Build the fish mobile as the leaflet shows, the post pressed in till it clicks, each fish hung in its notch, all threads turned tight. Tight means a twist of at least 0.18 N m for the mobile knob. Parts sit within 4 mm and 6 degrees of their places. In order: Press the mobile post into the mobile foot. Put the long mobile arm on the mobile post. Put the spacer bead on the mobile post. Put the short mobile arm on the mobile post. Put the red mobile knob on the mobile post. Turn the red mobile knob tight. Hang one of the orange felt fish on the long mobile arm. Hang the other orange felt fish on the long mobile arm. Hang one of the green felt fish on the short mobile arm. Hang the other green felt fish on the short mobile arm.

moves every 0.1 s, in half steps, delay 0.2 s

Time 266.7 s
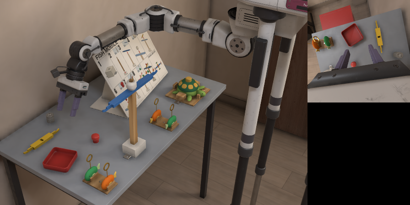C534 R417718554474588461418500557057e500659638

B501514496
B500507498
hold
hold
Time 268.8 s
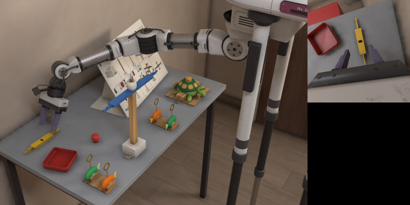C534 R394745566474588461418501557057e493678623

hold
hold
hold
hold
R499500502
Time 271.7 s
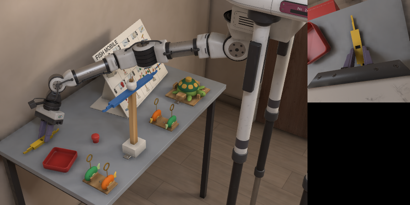C534 R390756562474588461418500557023e491684611

R500476500
R500450500
R504418502500504500500
R510404503500512500500
R522394498500522500500
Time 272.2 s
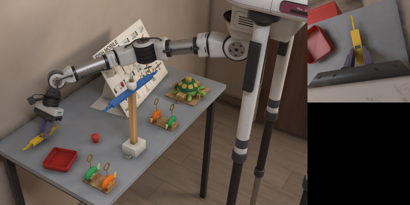C534 R391748562473588462419500558023e491679615

R536396492500530500500
R550404484501536498500
R558412477499540497500
R565418469499540497500
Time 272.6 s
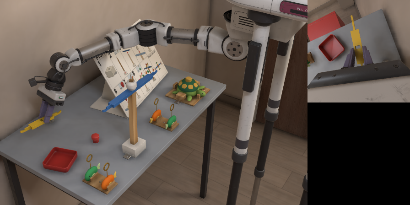C534 R397727561466588468431499573023e494664628

R566420467498540499500
R566422466500540500500
R569424465501540498500
R572424464501540498500
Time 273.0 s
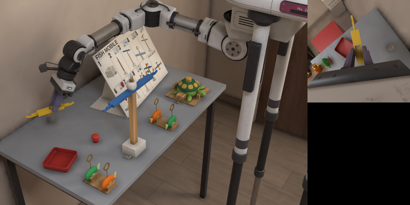C534 R410711555458588478454500589023e498647633

R572426464499538497500e514440487
R575428466499538497500e505474491
R576428469501540498500e499492490
R578430470500540500500e493496483
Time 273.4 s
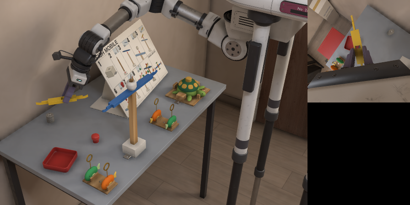C534 R424695549454588490479500598023e500634631

R580430470500540500500e490498476
R584432475501540498500e490494472
R587436479501540498500e497474469
R591438483501540498500
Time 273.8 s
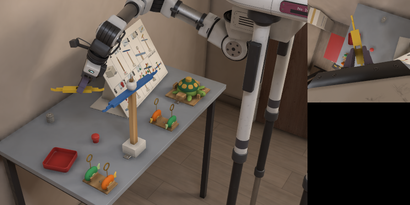C534 R441681543453588503507500600023e499633627

R595440488501540498500
R600448495501540498500
R602456501501540498500
R599470510499536497500
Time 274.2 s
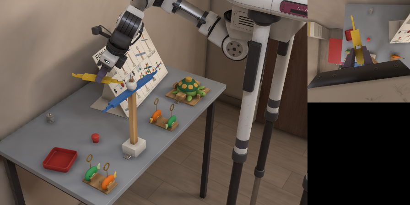C534 R459669541455588516534500594023e501623622

R593482517499530497500
R576502523499522497500
R558518523501512498500
R536526517e500510513
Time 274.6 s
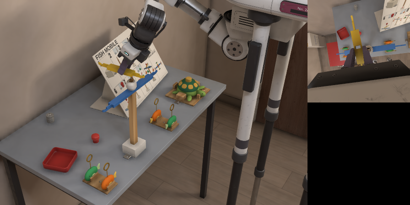C534 R478665545459588525553500585023e505617621

R519526508499502497500
R505518503
hold
R500500500
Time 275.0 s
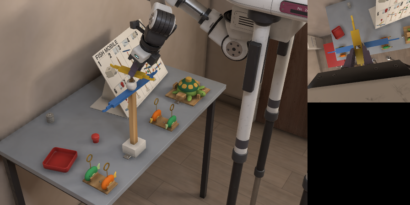C534 R483670547461588526555500583023e505619623

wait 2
R499500502
R497500505501500503500
R494502506
R495506504
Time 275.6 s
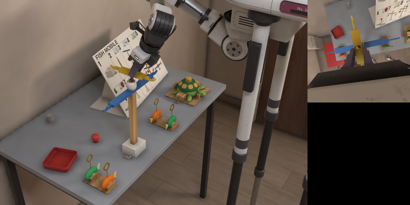C534 R482670547461588526555500584023e505619623

R499508502
R500510500
R500512500
R500514500
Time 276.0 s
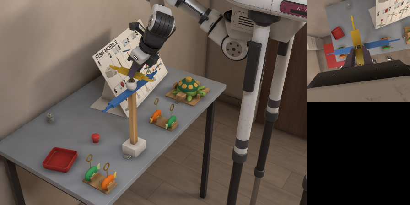C534 R482671548460588526555500584023e505619624

R500516500
R500518500
R500518500
R500516500
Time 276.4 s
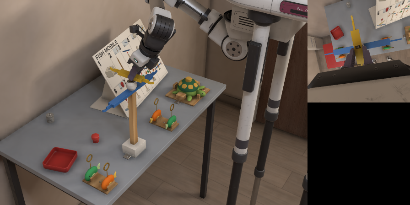C534 R482674548460588526555500584023e504620624

R500510500
hold
hold
hold
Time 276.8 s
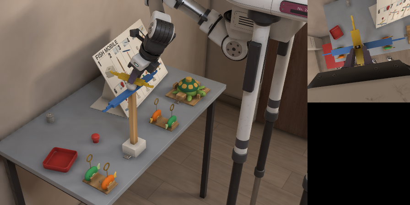C534 R482677548460588526555500584023e504621624

R500500500500500500519
hold
hold
hold
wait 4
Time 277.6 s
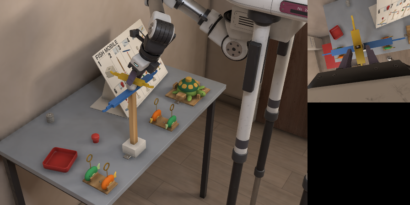C534 R482677548460588526555500584042e504621624

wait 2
R502476496500498500500
R499454493501492498520
R484440496504480497500
R465444502506468494500
R451456507507462492500
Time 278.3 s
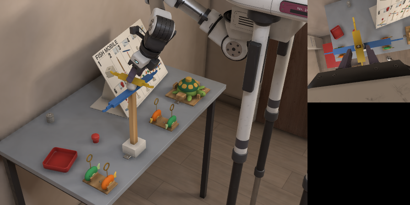C534 R482671547460588525552499585042e505619624

R447468510507462492500
R443480512507462492500
R442486514506460494500
R441496516506460494500e493532521
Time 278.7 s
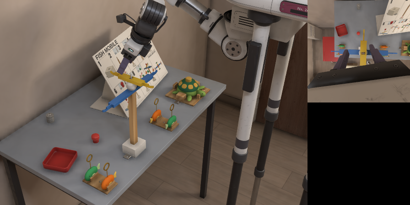C534 R472663549459589519529493596062e506621628

R441502516507460495500
R444512515508460493500
R446520516508460493500
R449528518507462492500
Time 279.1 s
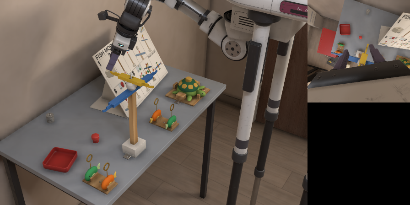C534 R460662551459591511501488599062e505627632

R452532517506460494500
R455538516506460494500
R457540516507460492500
R462544516507462492500
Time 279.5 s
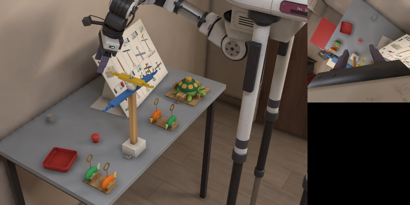C534 R450668555462592505473484595062e504634636

R465546518507462492500
R468548517506460494500
R468548517507460495500
R468550517508460493500
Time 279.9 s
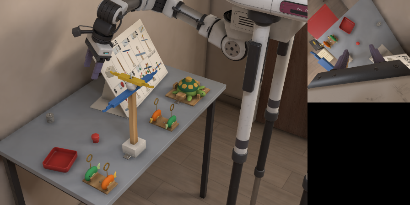C534 R443677558467594500447482583062e502641639

R471550516507462492500
R474552515507462492500
R475554516506462494500
R477554517507460492500
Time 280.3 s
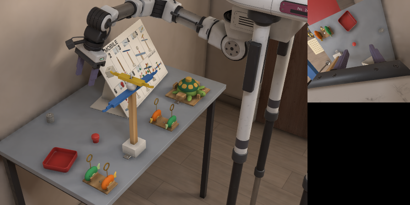C534 R436687561472596496426482565062e501647640

R480556516507460492500
R483556514508460493500
R486558513507462495500
R489558512506462494500
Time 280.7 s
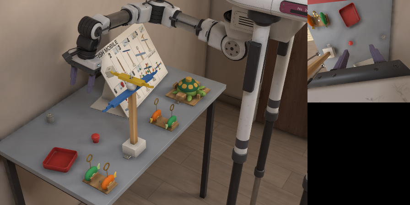C534 R432699564479598494410484541062e500654639

R492560511507462492500
R498560508507460492500
R502562505507460492500
R508562502507460492500
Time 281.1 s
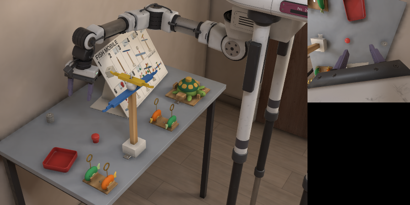C534 R430710567486599494402487514062e499660638

R512562499508462493500
R515558497508462493500
R518558496507462492500
R521556495507464492500e498534492
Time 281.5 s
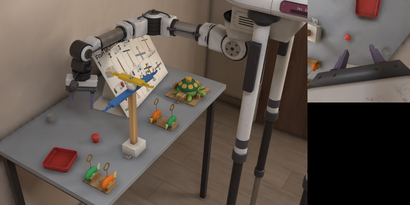C534 R432723567493600496401492486062e498665637

R522556494506466494500e496528491
R521556491505472496500e498528492
R521556491505480496500
R516544491502488496500
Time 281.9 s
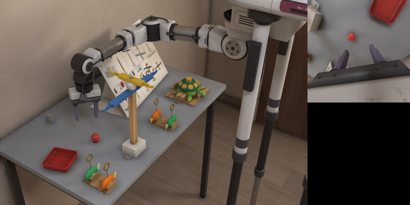C534 R436734566498600499408498462062e497671635

R512534495
R505518498
hold
hold
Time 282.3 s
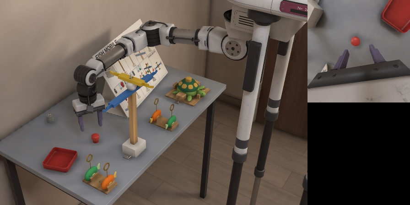C534 R439743565500600500411500455062e497674634

hold
R507514495
R513530489
R516540488502498501500
R510538490
